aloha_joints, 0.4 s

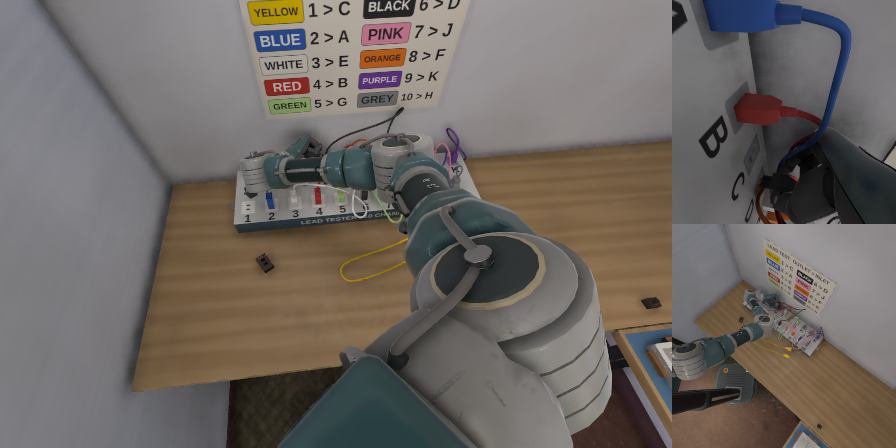R joints 50 41 -74 68 6 -98 58, 543 -442 75, -44 -67 -59, 79 -61 11, 7, tips 13 31 125, 15 62 126, 7 46 62, -11 43 55, -22 42 51. Torso joints 789. Base. Head -45 57. Camera 103 -53 697, 38 -38 -84, -71 -71 0
[0.867, 0.714, -1.300, 1.195, 0.101, -1.713, 1.004, 0.07, 0.013, 0.031, 0.125, 0.015, 0.062, 0.126, 0.007, 0.046, 0.062, -0.011, 0.043, 0.055, -0.022, 0.042, 0.051, 0.789, 0.000, 0.000, 0.000, -0.783, 1.001]

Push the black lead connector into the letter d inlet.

[0.858, 0.698, -1.302, 1.164, 0.096, -1.695, 1.012, 0.00, 0.016, 0.050, 0.119, 0.018, 0.045, 0.120, 0.006, 0.046, 0.062, -0.010, 0.044, 0.056, -0.022, 0.042, 0.051, 0.789, 0.000, 0.000, 0.000, -0.782, 1.001]
